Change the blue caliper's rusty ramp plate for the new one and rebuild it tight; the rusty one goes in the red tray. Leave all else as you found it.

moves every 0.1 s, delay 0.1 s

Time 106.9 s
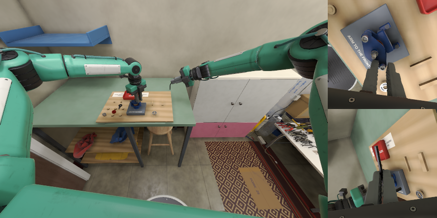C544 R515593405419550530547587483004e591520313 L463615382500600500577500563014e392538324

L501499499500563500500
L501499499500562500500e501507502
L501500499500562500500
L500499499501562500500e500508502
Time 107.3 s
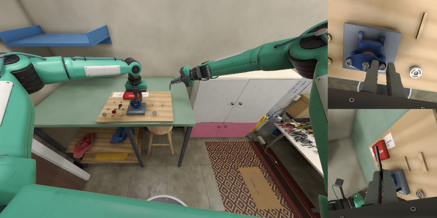C544 R515592405419550530547587483004e591520313 L463614382500600500598500479014e392541324

L500499499501563500500
L500499499500563500500e501506502
L501499498500562501500
L501498499500562501500e502504502
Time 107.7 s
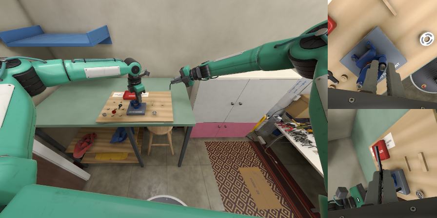C544 R515593405419550530547587483004e591520313 L463615382500600500544500410014e391543325

L500499498500563500500
L500499499500562500500e502505502
L500500499501562500500
L501498499501562500500e502505502
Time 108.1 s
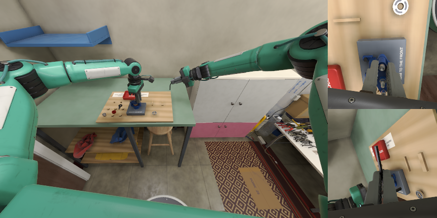C544 R515593405419550530547587483004e591520313 L463615382500600500458500409014e391545325

L501499499500563500500
L501499499500563500500e502504502
L500500499500563500500
L500498499501562500500
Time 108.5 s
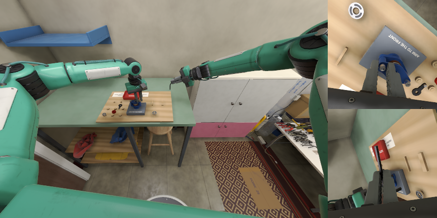C544 R515593405419550530547587483004e591520313 L463615382500600500403500477014e390547325

L500499499500558500500e501504501
L501499498500538500500
hold
hold
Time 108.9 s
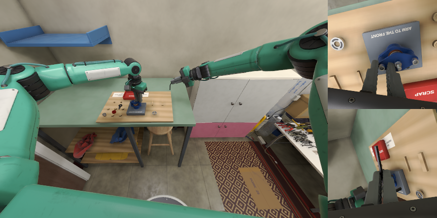C544 R515593405419550530547587483004e591520313 L463615382500600500409500542014e390548325

L500499499500500500500
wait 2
L500499499500475500486
L500499499500450500500e504498502
L501499499500438500500
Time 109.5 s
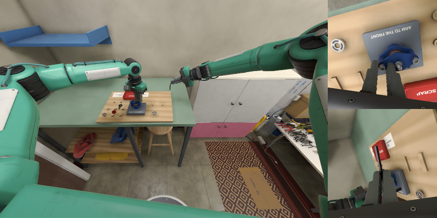C544 R515593405419550530547587483004e591520313 L463615382500600500402501521009e390548325

L500499499500438501500e503496501
L500499499500438500500
L500499499500437500500e504497502
L500499499500437500500
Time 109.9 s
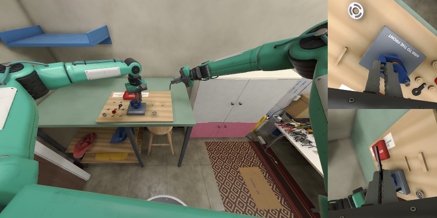C544 R515593405419550530547587483004e591520313 L463615382501600500422501437008e390546325

L500499499500437500500e505495502
L500499499500438500500
L500499499500438500500e505495502
L500499499500438500500
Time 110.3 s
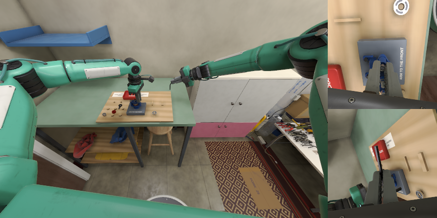C544 R515592405419550530547587483004e591520313 L463614382500600500501500400008e391544324

L500499499500437500500e505495502
L500499499499437500500
L500499499499437500500e506493502
L500499499500438500500
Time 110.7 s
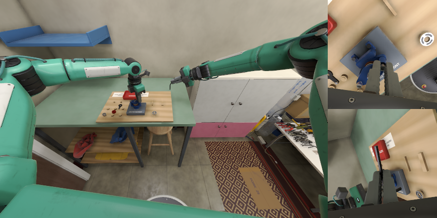C544 R515592405419550530547587483004e591520313 L463614382500600500579500439008e391541324

L500499499500438500500
L500499499500438500500e504495501
L500499499500437500500
L500499499500437500500e505493501
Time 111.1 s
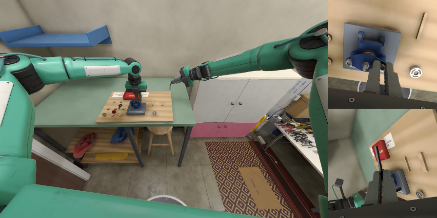C544 R515593405419550530547587483004e591520313 L463615382500600500597500523008e392539324

L500498499500438500500
L500498499500438500500e506492501
L501498499500438500500
L501497499500438501500
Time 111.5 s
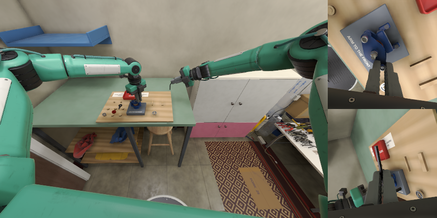C544 R515593405419550530547587483004e591520313 L463614382500600500542500591008e393535324

L500497499500442500500e506493501
L500498499500462500500
hold
hold
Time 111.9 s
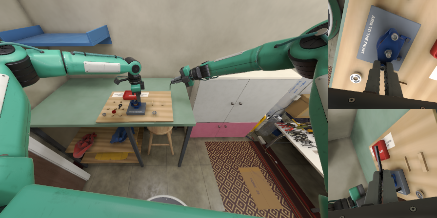C544 R515592405419550530547587483004e591520313 L463614382500600500477500597008e394533324

L501499499501500500500
hold
hold
L500499499500500500510
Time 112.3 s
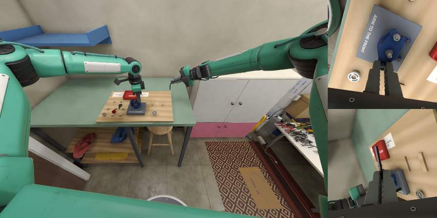C544 R515592405419550530547587483004e591520313 L463614382500600500477500597008e394532324

L500499499500500500506
L500498498500504500500
L501496498500525500500
L501493499500547500500e500506502
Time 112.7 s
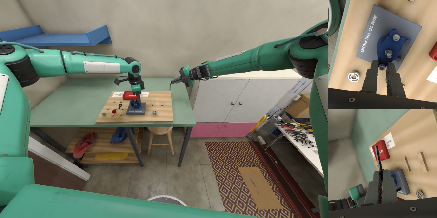C544 R515592405419550530547587483004e591520313 L463613382500600500482500598014e394533323

L500491499500558500500e500505502
L500491499500560500500e500505502
L500492498500561500500e499507502
L500491499500561500500e500507502
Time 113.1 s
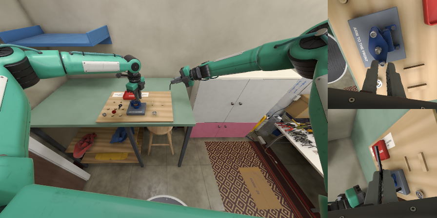C544 R515593405419550530547587483004e591520313 L463611382500600500560500580014e393535323

L499491499500560500500e499506501
L498492499501558501500e499506501
L496495499501557500500e497506500
L494498498500557500500e496508500
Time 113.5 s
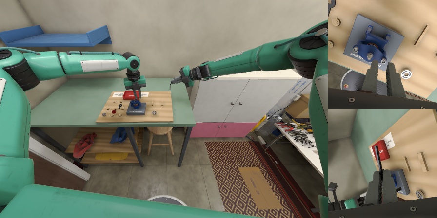C544 R515593405419550530547587483004e591520313 L462607382500600501600500508014e391537323

L493499498500557500500e496509500
L493499499500557501500e497508500
L493499499500557501500e497507500
L494498499500557500500e497507500
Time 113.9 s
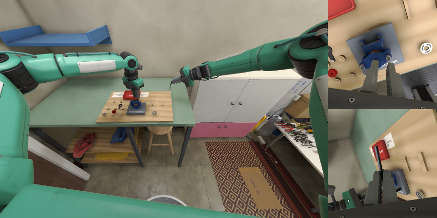C544 R515592405419550530547587483004e591520313 L459607382500600500573500432014e388540322

L493499499500557500500e496507499
L493499499500553500500e497508500
L496499499500534500500e500503501
L499499498500513500500e501501501
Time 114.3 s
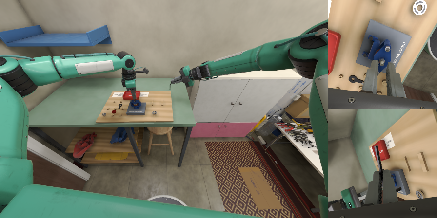C544 R515593405419550530547587483004e591520313 L456607382500600500506500400014e386542321

hold
hold
L501505499501500500529
L501511499
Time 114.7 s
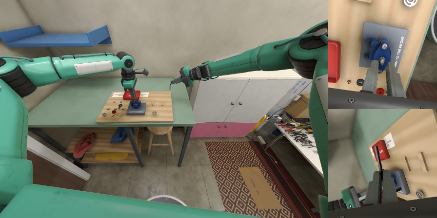C544 R515593405419550530547587483004e591520313 L456608382500600500501500400014e386542321

L501515499
L501516499
L501514499
L501510499
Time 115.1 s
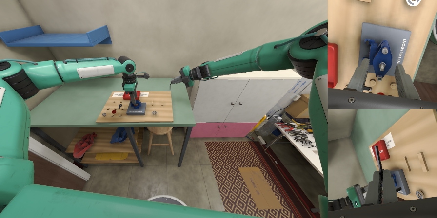C544 R515593405419550530547587483004e591520313 L456614382500600500501500400043e386545322

L501504499
hold
hold
L500498499500500500481
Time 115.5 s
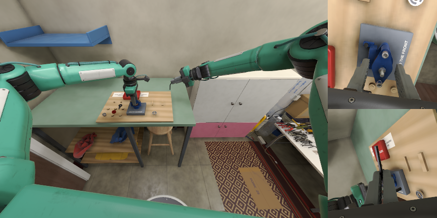C544 R515593405419550530547587483004e591520313 L456616382500600500501500400043e386546322

hold
hold
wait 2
L501498499
L501496499
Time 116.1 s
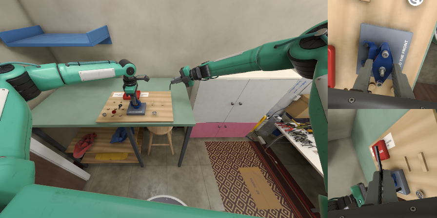C544 R515593405419550530547587483004e591520313 L456616382500600500501500400032e386546322

hold
L500496499
L500497498
L500497498
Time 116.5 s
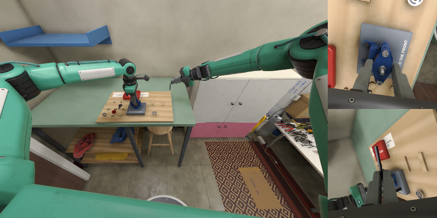C544 R515593405419550530547587483004e591520313 L456615382500600500501500400032e386546322

L501498499
hold
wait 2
L500493498
L500487498
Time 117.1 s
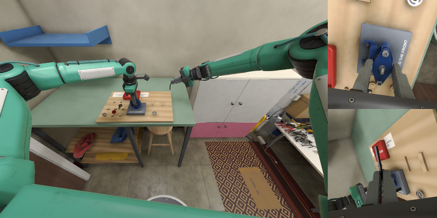C544 R515593405419550530547587483004e591520313 L456615382500600500501500400032e386545322

L500481499
L498480499
L485482499e494492494
L469487500e485495488
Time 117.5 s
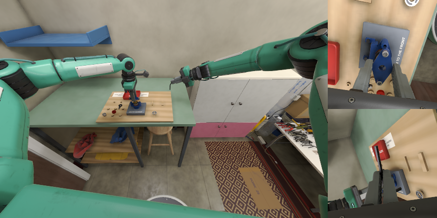C544 R515593405419550530547587483004e591520313 L456608382501600500501500400032e384542320

L455492500e477501483
L447497501e474504480
L444499501
L444499501
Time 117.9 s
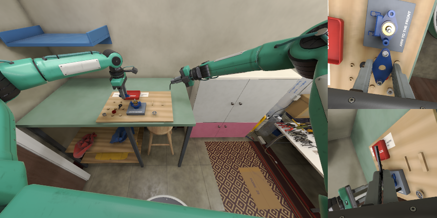C544 R515592405419550530547587483004e591520313 L436605383501600500501500400032e373543311

L446500501500500501500
L447504501e483505483
L456516501
L467529500
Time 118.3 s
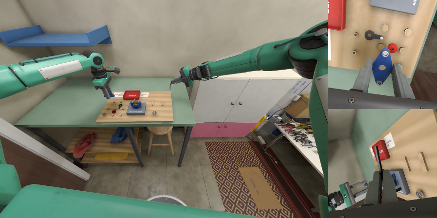C544 R515593405419550530547587483004e592520313 L413607384500600500501500400032e365546303

L482540500
L494543500
L501538499
L501530499e504509506
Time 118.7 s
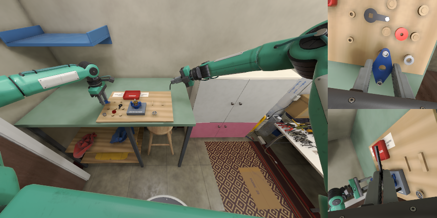C544 R515593405419550530547587483004e592520313 L407624384500600500501500400032e363553302

L501520499
L501513499
L501506499
L501501499
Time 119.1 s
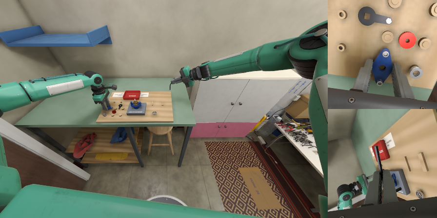C544 R515593405419550530547587483004e592520313 L407632384500600500501500400032e364555303

hold
hold
L501499499500500500510
hold
hold
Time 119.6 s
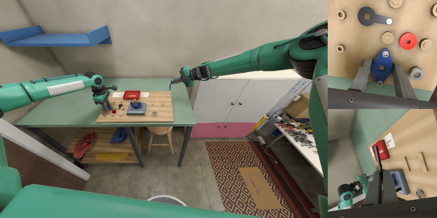C544 R515593405419550530547587483004e592520313 L407633384500600500501500400042e364555303

hold
L500494498
L500486498
L501474499
L502462499
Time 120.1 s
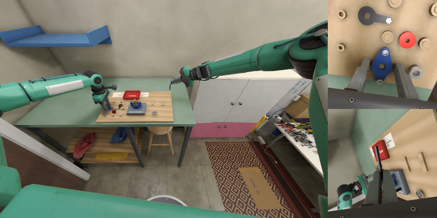C544 R515593405419550530547587483004e592520313 L406629384500600500501500400042e363554302

L507455498e503483501
L516452498
L530461497
L544477497
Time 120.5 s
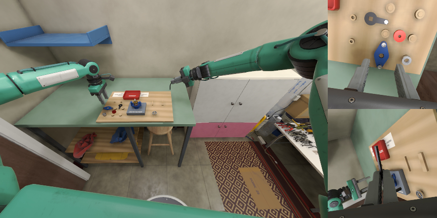C544 R515592405419550530547587483004e592520313 L411611384500600500501500400042e365547303

L551490497
L554496497e525492524
L555498497
L555499497
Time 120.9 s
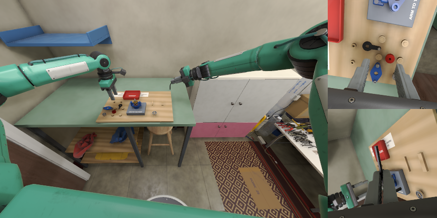C544 R515593405419550530547587483004e591520313 L432607383500600500501500400042e374543312

L551500497
L543499497e526497520
L534499497e521497515
L524498498e517496511
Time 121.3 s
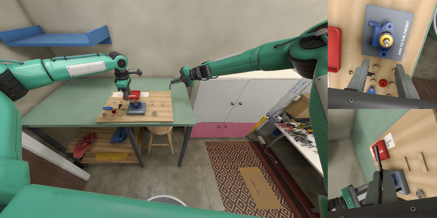C544 R515593405419550530547587483004e591520313 L451608382500600500501500400042e384542320

L514499498e512500508
L506499499
hold
hold
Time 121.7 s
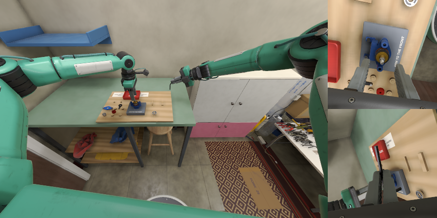C544 R515592405419550530547587483004e591520313 L456607382500600500501500400042e386542321

hold
L500505499500500500497
L500512499
L500518499
L501520499
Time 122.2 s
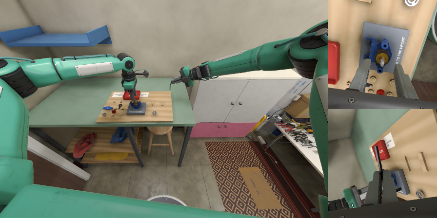C544 R515592405419550530547587483004e591520313 L456611382500600500501500400039e386544322

L501517499
L501512499
L500505499
hold
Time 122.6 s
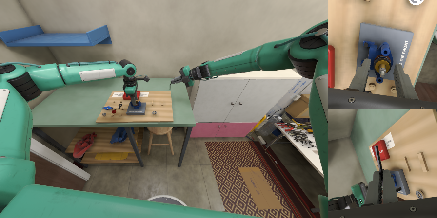C544 R515592405419550530547587483004e591520313 L456618382500600500501500400039e386547322

hold
hold
L501498499500500500481
hold
hold
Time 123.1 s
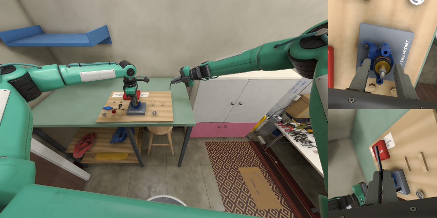C544 R515592405419550530547587483004e591520313 L456618382500600500501500400029e386547322

hold
L501495499
L500487499
L500479499e503489500
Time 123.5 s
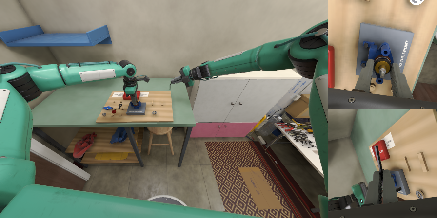C544 R515592405419550530547587483004e591520313 L456616382500600500501500400029e386546322

L500473498
L493474494
L479481487
L464490480
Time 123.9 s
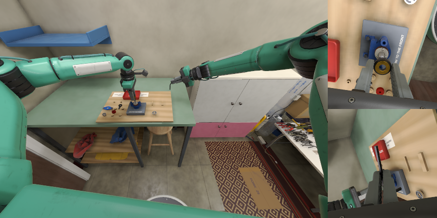C544 R515593405419550530547587483004e591520313 L452606380500600500501500400029e382542318

L455496475
L455507476e466508471
L461521479e473509475
L474534485
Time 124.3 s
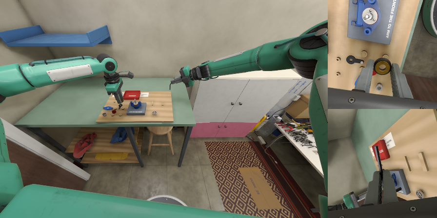C544 R515592405419550530547587483004e592520313 L435610371501600500501500400029e368545306

L488543493
L497543498
L501536499
L501525499
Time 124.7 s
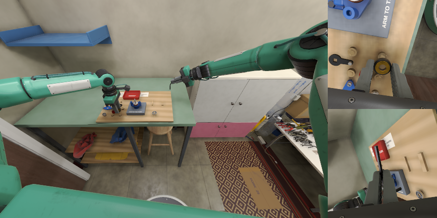C544 R515592405419550530547587483004e591520313 L431627369500600500501500400029e366551305

L501517498
L501509499
hold
hold
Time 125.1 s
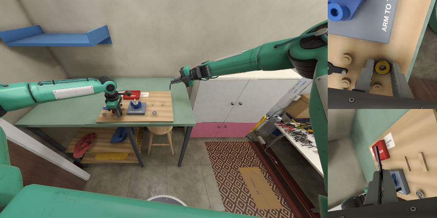C544 R515592405419550530547587483004e591520313 L431632369500600500501500400029e366553306

hold
L501500499500500500510
L501500499500500500509
hold
hold
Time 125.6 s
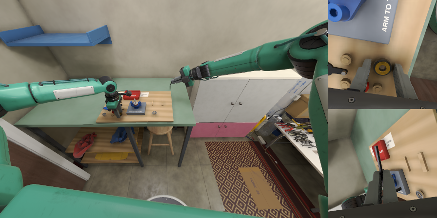C544 R515592405419550530547587483004e591520313 L431632369500600500501500400038e366553306

L500494499
L500486499e502491501
L501474499e500489499
L502461499e500486498
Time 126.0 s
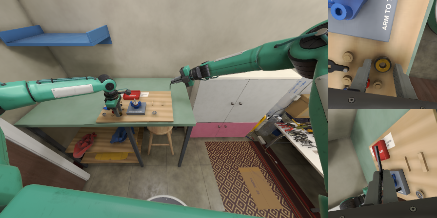C544 R515593405419550530547587483004e591520313 L431627369500600500501500400038e366551305

L507455501
L516453506
L528462513
L540478519
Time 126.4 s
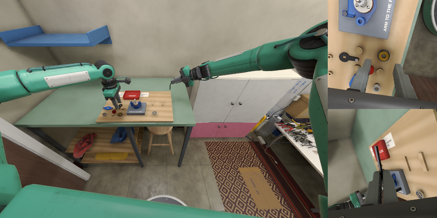C544 R515592405419550530547587483004e592520313 L437609372500600500501500400038e370545308

L544491521e537492532
L540498519e535495528
L531498515e528498521
L522499509e521500515
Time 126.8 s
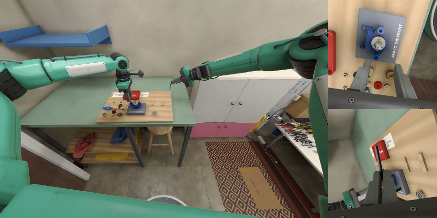C544 R515593405419550530547587483004e591520313 L453608380500600500501500400038e383542319

L513499505
hold
L501499500
hold
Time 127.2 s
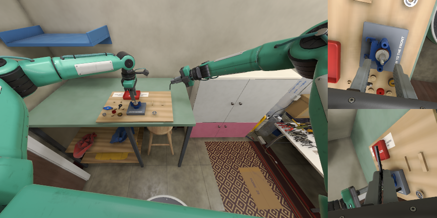C544 R515592405419550530547587483004e591520313 L456607382500600500501500400038e386542321

hold
L500506498
L500514498
L500521499
L501523500
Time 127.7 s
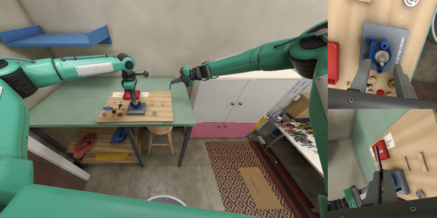C544 R515593405419550530547587483004e591520313 L456611382500600500501500400038e386545322

L501519499
L501513499
L500506499
hold
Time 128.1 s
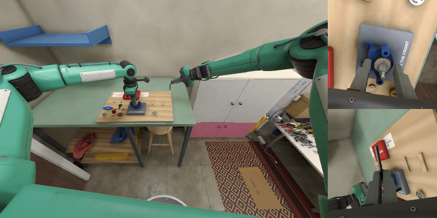C544 R515593405419550530547587483004e591520313 L456619382500600500501500400038e386548322

hold
hold
L501498499500500500480
hold
hold
